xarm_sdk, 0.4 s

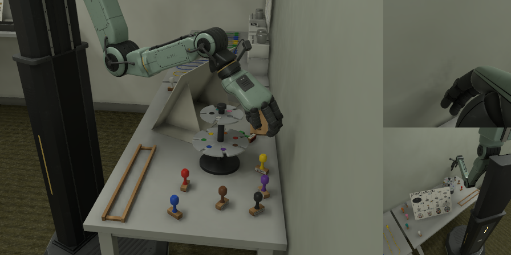R 703 0 249, 16 30 -94, 88 -47 0, 54, tips 19 20 148, 31 93 150, 8 93 150, -13 48 79. Base. Camera 1007 -879 728, -46 75 -47, 86 52 0
arm.set_servo_cartesian([702.7, 0.4, 249.4, -179.9, -19.7, 61.8])
arm.set_gripper_position(397)
arm.move_thumb(19.1, 20.0, 148.3)
arm.move_index(31.2, 93.1, 149.8)
arm.move_middle(8.5, 92.6, 150.2)
arm.move_ring(-13.4, 48.2, 79.2)
base.move(0.0, 0.0, 0.0)

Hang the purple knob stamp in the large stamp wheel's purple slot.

arm.set_servo_cartesian([703.6, -0.5, 233.8, -179.9, -19.7, 61.8])
arm.set_gripper_position(398)
arm.move_thumb(19.2, 20.5, 148.3)
arm.move_index(31.0, 93.9, 149.8)
arm.move_middle(8.0, 92.1, 150.2)
arm.move_ring(-13.6, 48.5, 79.0)
base.move(0.1, 0.0, 0.0)
